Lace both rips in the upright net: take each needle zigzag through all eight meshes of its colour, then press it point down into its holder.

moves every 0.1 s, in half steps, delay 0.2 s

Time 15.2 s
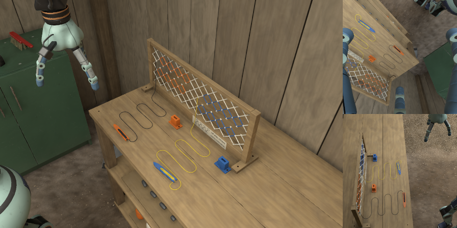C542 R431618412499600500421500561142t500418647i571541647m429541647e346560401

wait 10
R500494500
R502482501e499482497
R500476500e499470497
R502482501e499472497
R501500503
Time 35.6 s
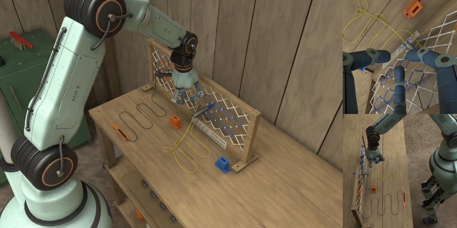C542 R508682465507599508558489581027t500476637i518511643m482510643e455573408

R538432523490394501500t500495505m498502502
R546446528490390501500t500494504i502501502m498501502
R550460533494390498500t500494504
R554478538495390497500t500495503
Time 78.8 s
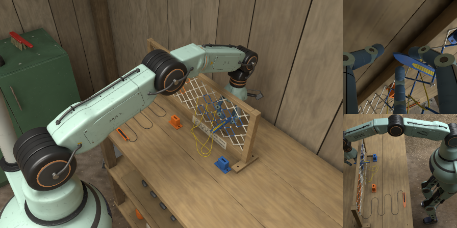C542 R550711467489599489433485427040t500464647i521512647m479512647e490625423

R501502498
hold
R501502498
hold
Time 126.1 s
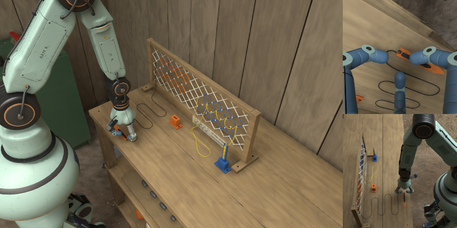C542 R448726460500600499441501581033t500472633i520511631m480511631e431577452

Ri502501501m498501501
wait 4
R499500502
hold
hold
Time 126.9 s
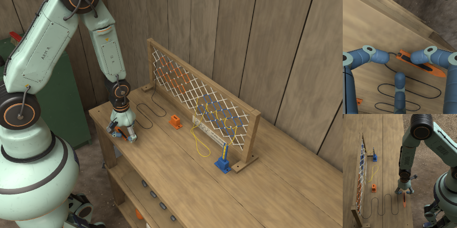C542 R448727460501600499441501581036t500474633i522513633m478513632e433579453

hold
R499516502
R499530504500498500500
R501530503
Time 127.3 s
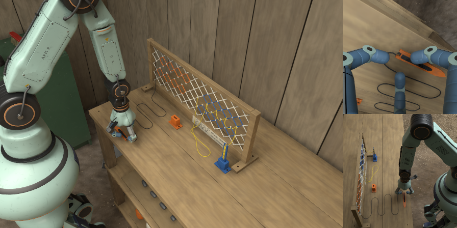C542 R448728460501600499441501581036t500474633i522513633m478513632e433579453

R500524500
R498516499
R500508500
R500504500
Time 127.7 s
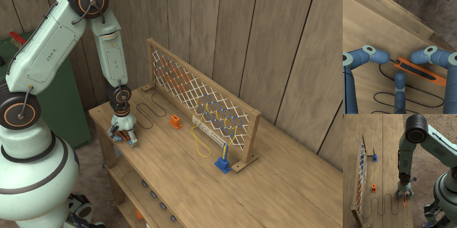C542 R448734460501600499441501581036t500474633i522513633m478513632e438584456

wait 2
Rt500512500i490494500m510494500
hold
Rt500505500i495497500m505497500
Rt500500498i499499498m502499498
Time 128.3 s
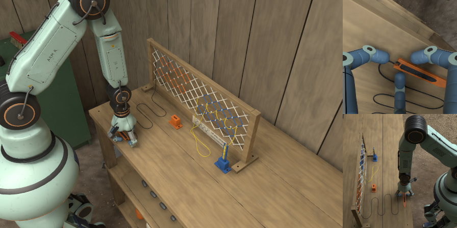C542 R448734460501600499441501580032t500476633i521512632m479512632e438585457

Rt500503497i495497496m505497496
Ri494497496m506497496
Ri494497498m506497497
hold
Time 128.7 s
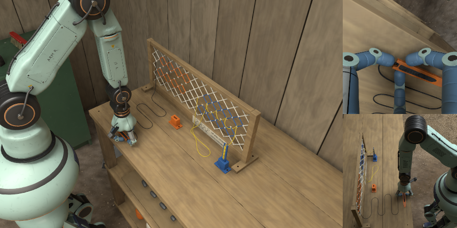C542 R448734460501600499441501580019t500483631i516508631m485508631e439585457

hold
R500490500
R500478500t500503499i494498497
R500464500
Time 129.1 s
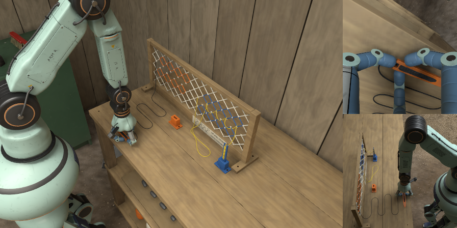C542 R448734460501600499441501580016t500485631i515508631m485508631e439585457

R499454502
R499446504500504500500m506497497
R501446510502508501500
R502460523502518501500
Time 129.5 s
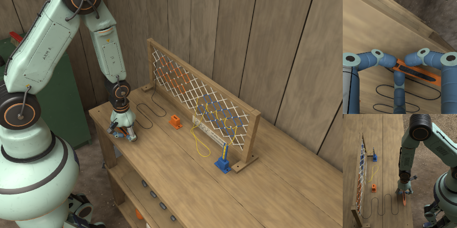C542 R448729461501600499441501580016t500485631i515508632m485508631e433579453

R502476533502528501500i494497497
R503486538503534499500
R502490540504536501500
R501490542504536501500
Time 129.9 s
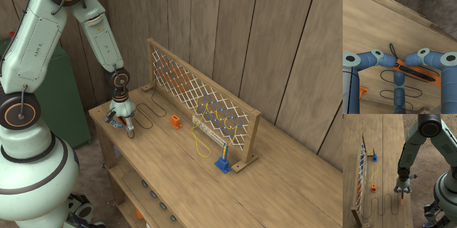C542 R448718465501600500452500588016t500485631i515508632m485507631e425572451

R501488542503536499500
R502488540503534499500
R502488540504534501500
R502490540504536501500
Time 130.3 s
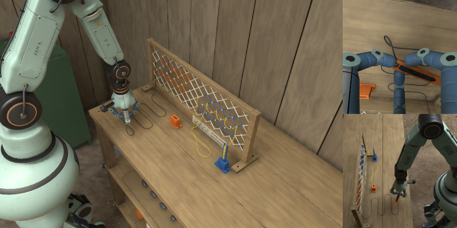C542 R449716473501600502475499597016t500485631i515507632m485507631e422572453

R501490542504536501500
R500490540504536501500
R502488540503536499500
R502488540503534499500
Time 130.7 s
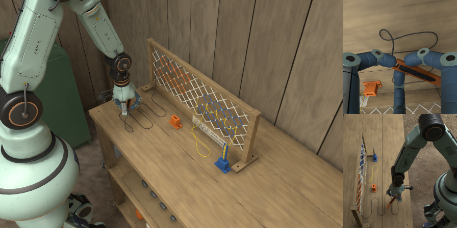C542 R449713483502600504505496600016t500485631i515507632m485507631e420572456

R501488542504536501500
R501490542504536501500
R502490540503534499500
R502488540503536499500
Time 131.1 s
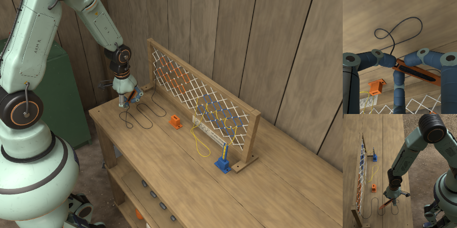C542 R450711491504600505528494596016t500485631i515507632m485507631e418572458

R502488540506536499500
R501490539504534501500
R501490539504534501500
R502488540503536499500
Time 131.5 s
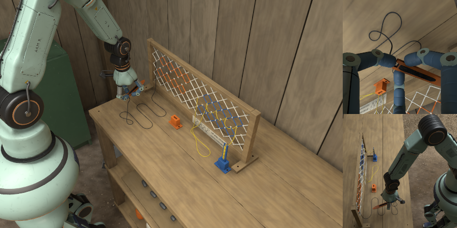C542 R450708501506600506556492582016t500485631i515507632m485507631e416572461

R504490541503534499500
R512496539503526499500
R521500533503518499500
R524504525
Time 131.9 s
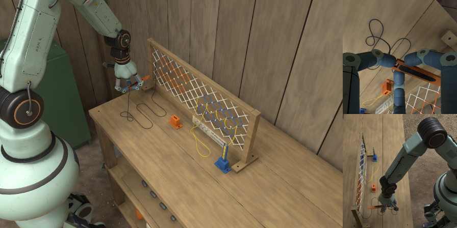C542 R451706509508600506574490566016t500485631i515507632m485507631e415573464

R521506516
R512502508500500500500
hold
R500500500
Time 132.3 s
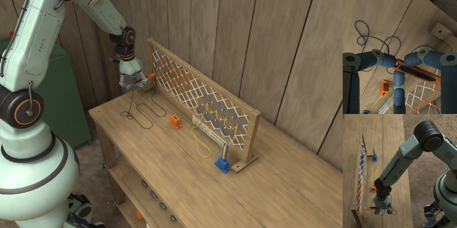C542 R455707516509599506581489558016t500485631i515507632m485507631e418577467

hold
hold
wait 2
R518510505506494492500
R536518512513488484500
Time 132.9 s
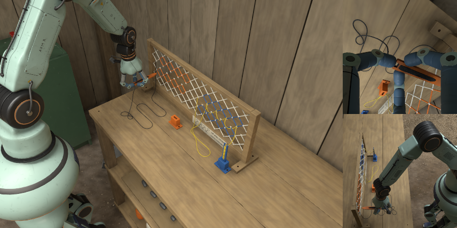C542 R456707516509599506581489558016t500485631i515507632m485507631e418577467

R544516520512488486500
R547508527507492490500
R547504534503496495500
R543498536
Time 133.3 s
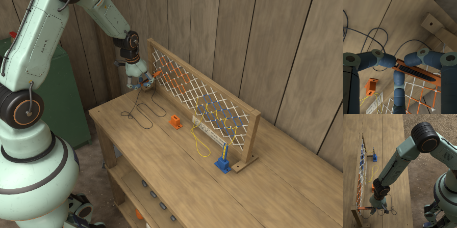C542 R464710520516598514575479562016t500485631i515507632m485507631e420579468

R536498529
R528500523
R517500514
R508500506501500498500
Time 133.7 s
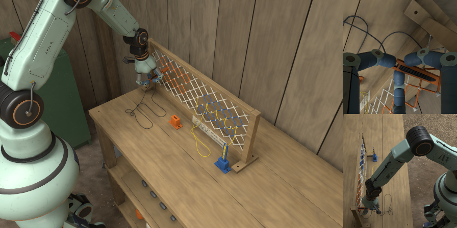C542 R473710527517597515574477563016t500485631i515507632m485507631e424583471

R503500502
hold
hold
hold
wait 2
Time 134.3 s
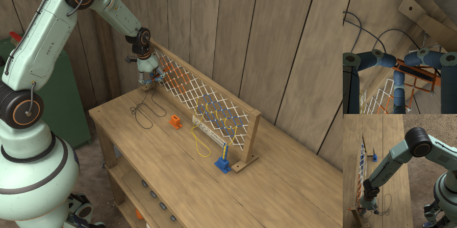C542 R474710528518597515574476563016t500485631i515507632m485507631e425585472

R501502503
R501504503
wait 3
Rm506498498
Rt500499500i498500499m502500499
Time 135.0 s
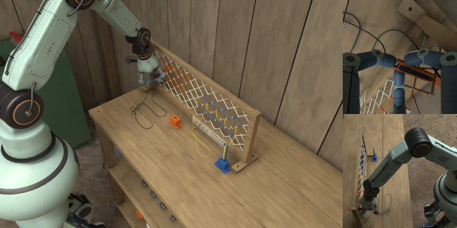C542 R474710529518597515574476563016t500485631i515507632m485507631e426585473

Rt500495501i502502500m498502500
Rt500494501i503503501m497503501
Rt500495501i503503501m497503501
Rm498503501
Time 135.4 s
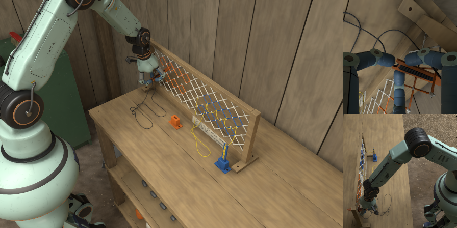C542 R474710528518597515574476563020t500482632i516508632m484508632e426585473

Rt500499500m499501500
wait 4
R492488494
R483474486
R479464484
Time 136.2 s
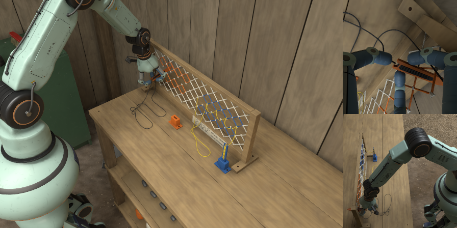C542 R474710528518597515574476563026t500479632i518511633m482511633e426585473

R482460488
R487466491
R493476496
R497488498
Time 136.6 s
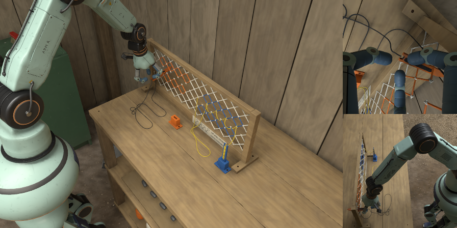C542 R471703526518597516574476563026t500479632i518511633m482511633e421579468

hold
hold
hold
Rt500498502i496498501m504498501
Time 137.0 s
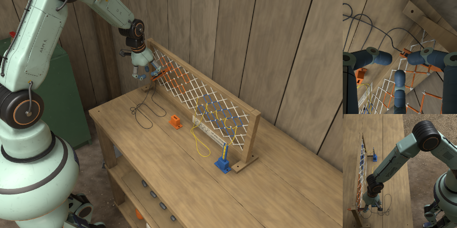C542 R470700525518597515574476563026t500479632i518511633m482511633e420577467

hold
Rt500498502i496498501m504498501
Ri496498501m504498501
Rt500499501i496497501m504497501
Ri497498501
